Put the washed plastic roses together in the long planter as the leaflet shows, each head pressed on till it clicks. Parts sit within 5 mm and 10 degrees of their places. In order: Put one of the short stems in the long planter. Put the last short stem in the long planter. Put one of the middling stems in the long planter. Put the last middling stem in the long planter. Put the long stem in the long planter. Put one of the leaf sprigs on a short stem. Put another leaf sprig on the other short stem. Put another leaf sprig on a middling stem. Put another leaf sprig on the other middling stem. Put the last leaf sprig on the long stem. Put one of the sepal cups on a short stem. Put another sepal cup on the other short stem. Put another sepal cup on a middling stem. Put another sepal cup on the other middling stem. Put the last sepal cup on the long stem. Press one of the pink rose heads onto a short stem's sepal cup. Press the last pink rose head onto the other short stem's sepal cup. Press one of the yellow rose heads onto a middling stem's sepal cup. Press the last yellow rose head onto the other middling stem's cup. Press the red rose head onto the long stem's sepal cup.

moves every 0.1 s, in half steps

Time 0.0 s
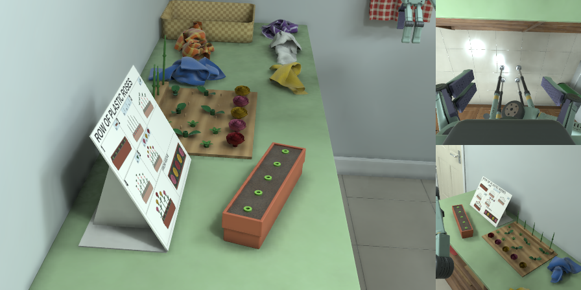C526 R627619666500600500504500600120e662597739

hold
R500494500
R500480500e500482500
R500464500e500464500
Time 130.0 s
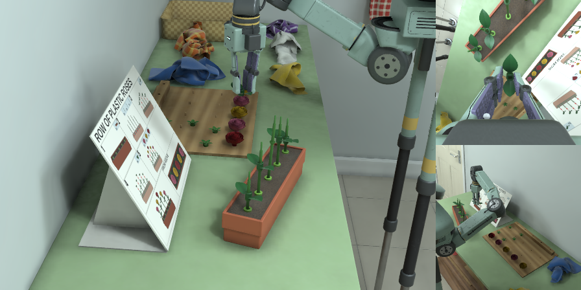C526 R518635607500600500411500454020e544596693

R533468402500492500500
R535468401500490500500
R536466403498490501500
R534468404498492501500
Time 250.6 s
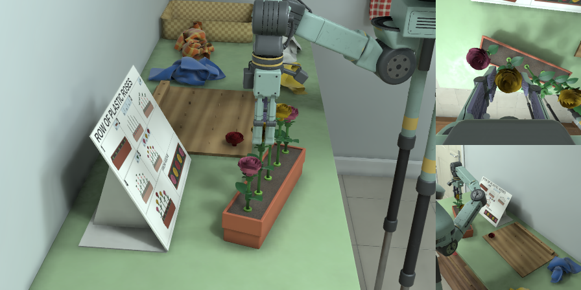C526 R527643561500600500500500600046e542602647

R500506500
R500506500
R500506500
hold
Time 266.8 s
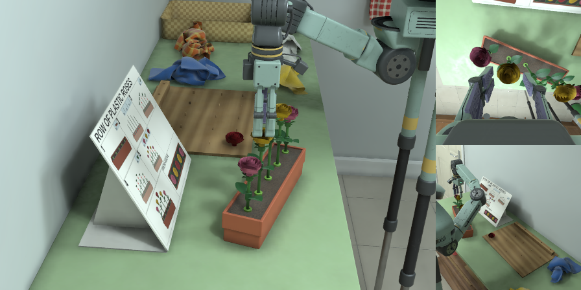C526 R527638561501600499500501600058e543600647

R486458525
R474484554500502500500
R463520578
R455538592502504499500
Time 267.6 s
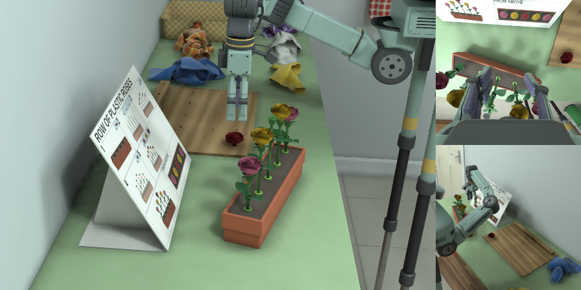C526 R513643593500600500503500600064e538603677

R479542597
R485544601502504499500e511518595
R491544599e518514592
R500544600501504497500
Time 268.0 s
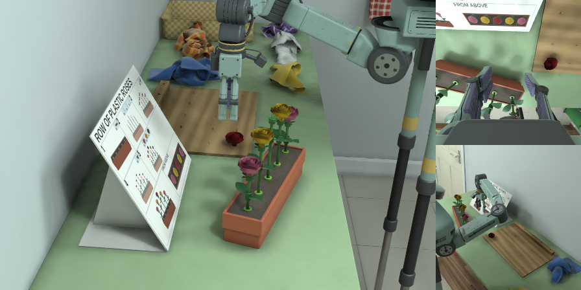C526 R509653615499600500505500600064e541607698

R509544600
R514544602500502500500
R518544601500504500500
R518544596
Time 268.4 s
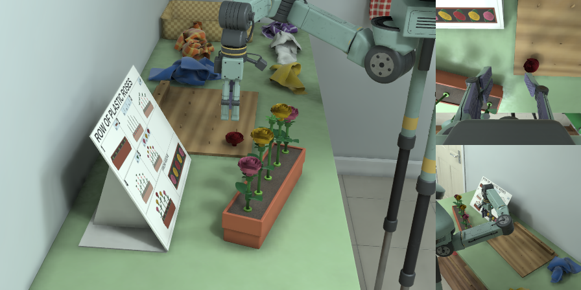C526 R512663636499600499508501600064e548613719

R517550595
R514556570502502499500
R509562544
R504552520
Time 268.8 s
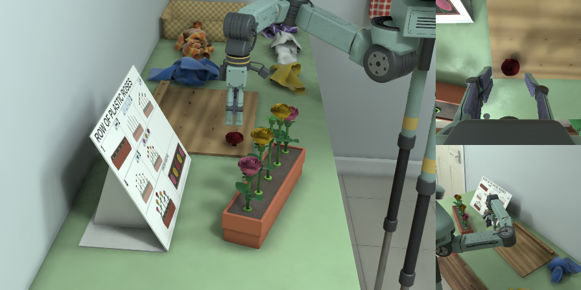C526 R515675652500600500510500600064e557620732

R501536508
R499516503
hold
hold
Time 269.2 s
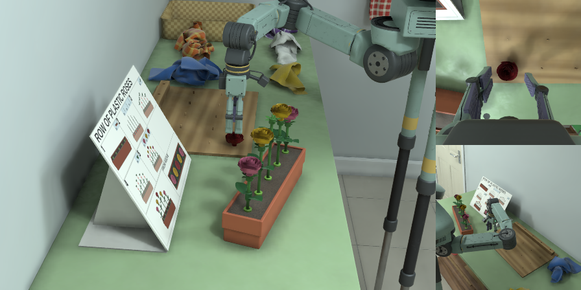C526 R515680653500600500510500600064e557622733

hold
hold
R501514497
R500530496
R501542497
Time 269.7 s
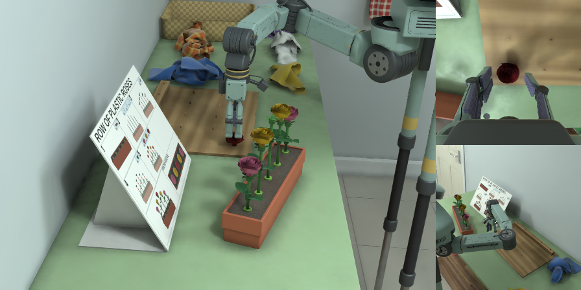C526 R515684652500600500510500600064e556623733

R502542499
R500534500
R500522500
R500510500
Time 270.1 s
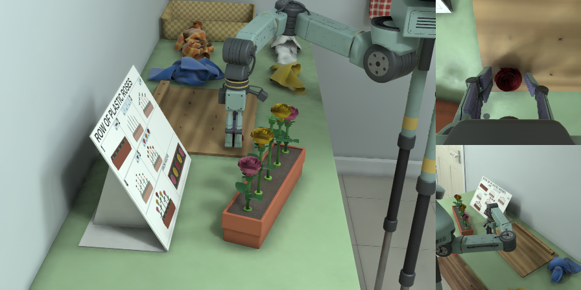C526 R516690652500600500510500600064e556627733

hold
R500500500
R500500500500500500460
R500500500500500500460
R500500500500500500460
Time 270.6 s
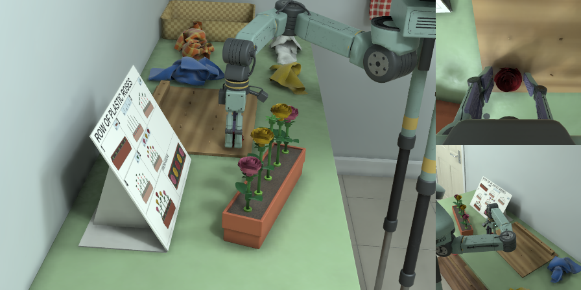C526 R515690652500600500510500600057e556627733

R500500500500500500460
R500500500500500500460
R500500500500500500490
R500500500500500500490
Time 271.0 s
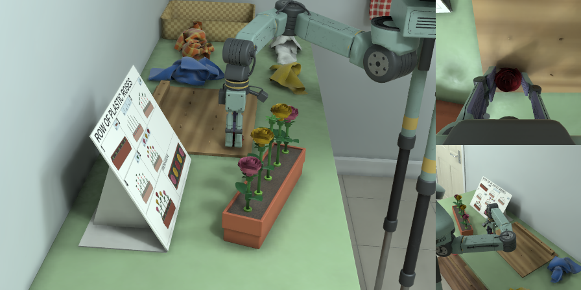C526 R515690652500600500510500600046e556627733

R500500500500500500490
hold
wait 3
R500478500
R500456500
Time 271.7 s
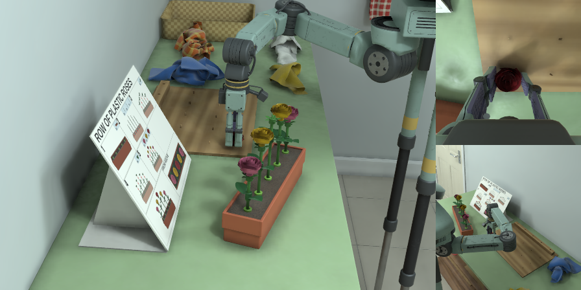C526 R515690652500600500510500600046e556626733

R500434496
R502424488
R504414472500496500500
R507412454500494500500
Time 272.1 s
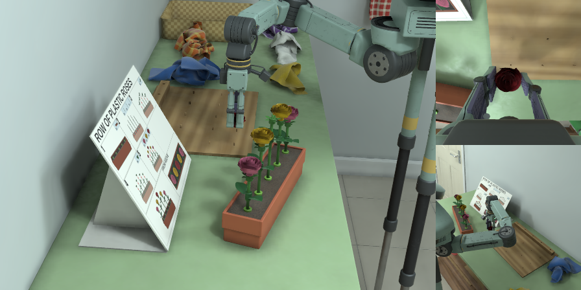C526 R516672649499600500508500600046e556618731

R510420435501492497500
R513428421501488497500
R514440412500488500500
R513446406498488501500
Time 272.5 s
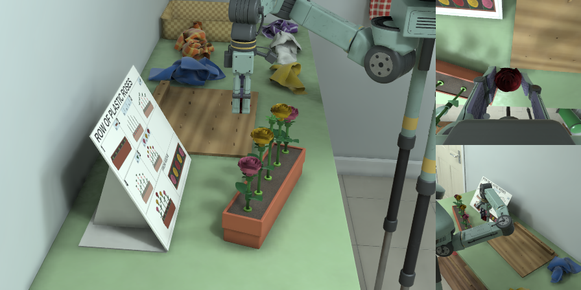C526 R518656633500600500501500600046e548609717

R513452406500486500500
R515452405500486500500
R516452407498488501500
R515450405498488501500
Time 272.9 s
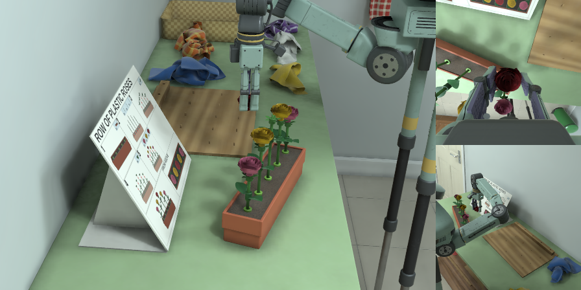C526 R521647615501600501492499600046e542603698

R513450406500486500500
R515450405500486500500
R514452408498488501500
R513454410499488503500
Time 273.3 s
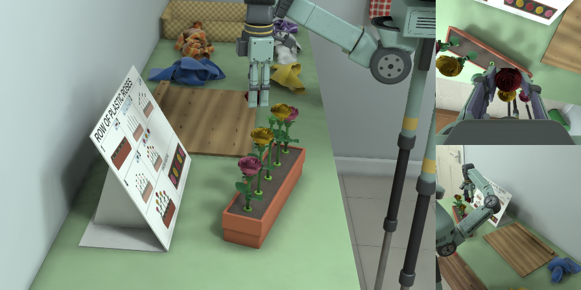C526 R524634592501600500481500598046e540598677

R512466417499488503500
R511478431498490501500
R507500458
R502516484
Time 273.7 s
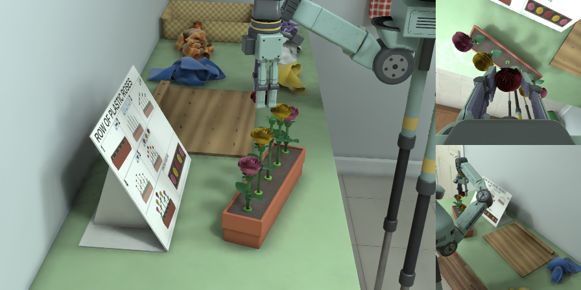C526 R527630577500600500474500597046e542596662

R500516496
R499506498500498500500
R500500500
hold
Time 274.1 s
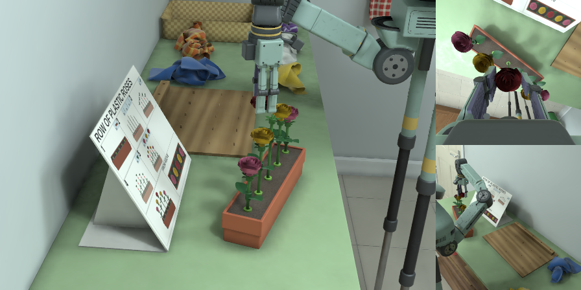C526 R527632577500600500474500596046e541597662

hold
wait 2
R510502503
R518502506
R523502508
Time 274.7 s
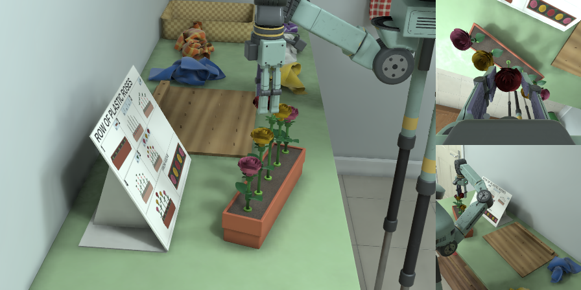C526 R529632577500600500473500596046e541597663

R525502509
R520504507
R515502505
R507504501
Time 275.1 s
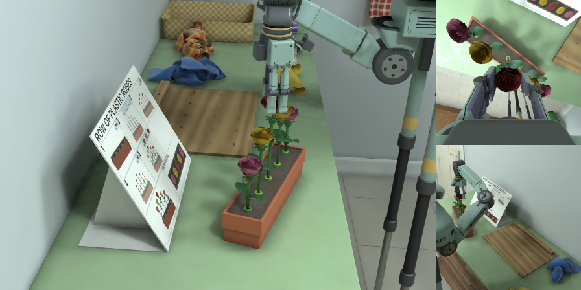C526 R533632579500600500474500596046e541597665

R503506501
R500506500
R498506501
R500508500
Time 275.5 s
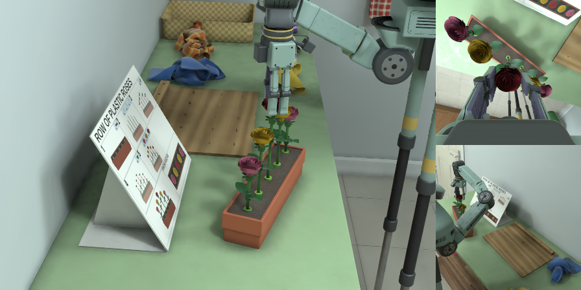C526 R533634579500600500474500596046e541597665

R500508500
Re503494503
hold
hold
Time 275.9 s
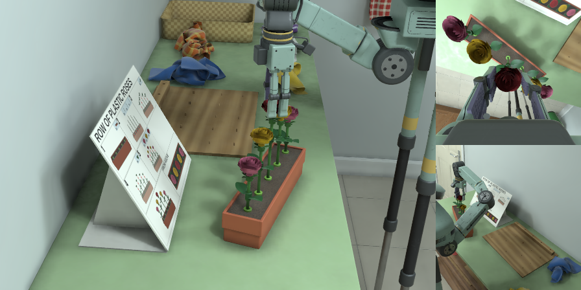C526 R533635579500600500474500596046e541597666

hold
R500506500
R500512500
R500514500
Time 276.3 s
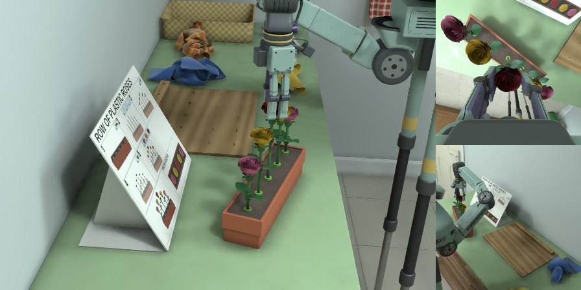C526 R533636579500600500474500596046e541597666

R500516500
R500522500
R497526499
R497524499
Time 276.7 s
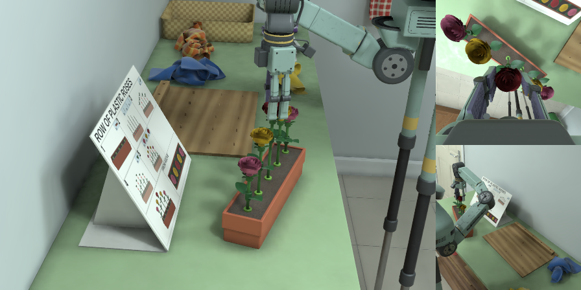C526 R533636579500600500474500596046e541597666

R497522499
R497514499
R497504499
R498494501
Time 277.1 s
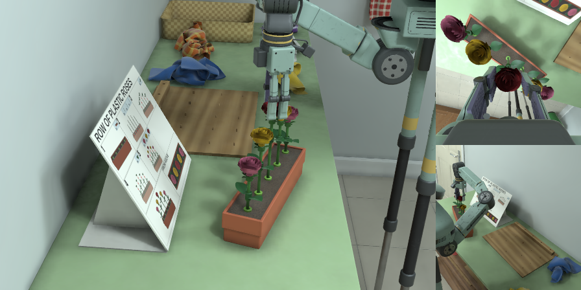C526 R533636579500600500474500596046e541597666

R500486500
R500482500
R500484500
R500490500
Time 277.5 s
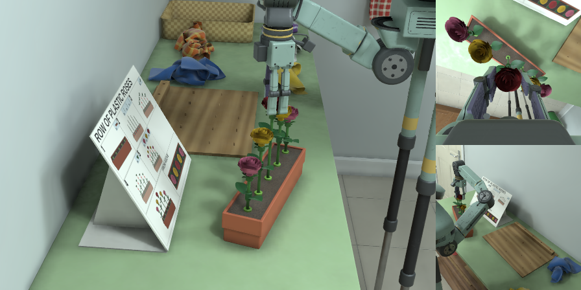C526 R533633579500600500474500596046e541596665

R500494500
hold
hold
R500500500
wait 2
R500506500
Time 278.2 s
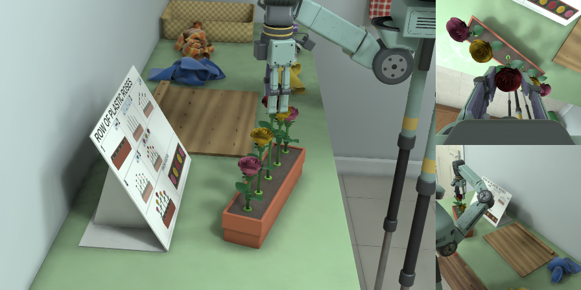C526 R533632579500600500474500596046e542596665

R500512500
R500516500
R500514500
R500510500
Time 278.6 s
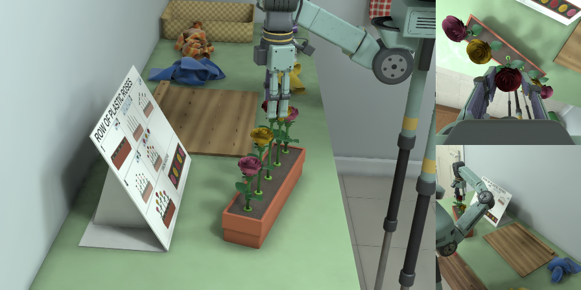C526 R533635579500600500474500596046e541597666

R500506500498500501510
R500504500498500501504
hold
hold
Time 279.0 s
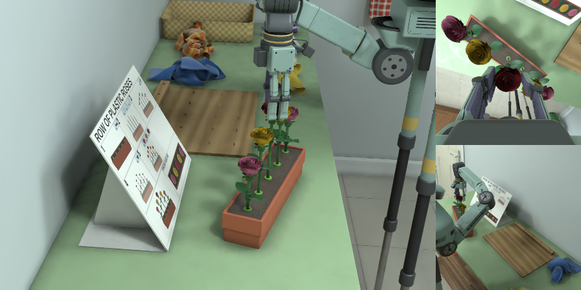C526 R533636579500600499474501596050e541598666

R500500500500500500507
hold
hold
hold
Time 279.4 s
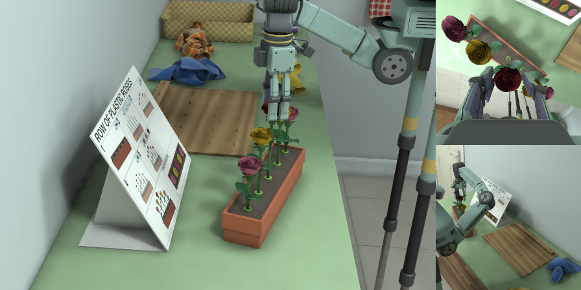C526 R533636579500600499474501596057e541598666

hold
hold
R500476500
R504452500500500500540
R521448504500500500540
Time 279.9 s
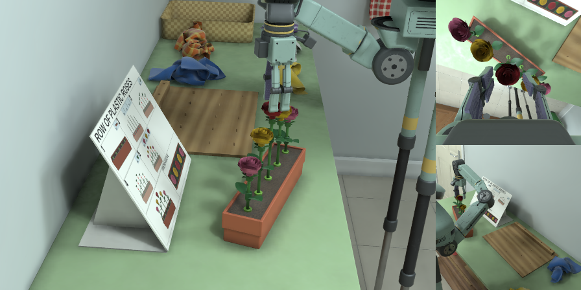C526 R534630579500600499474501596061e542595666

R541460509500500500540
R554482515502500499540
R558504515502500499540e497502514
R546510512500500500539e490516508
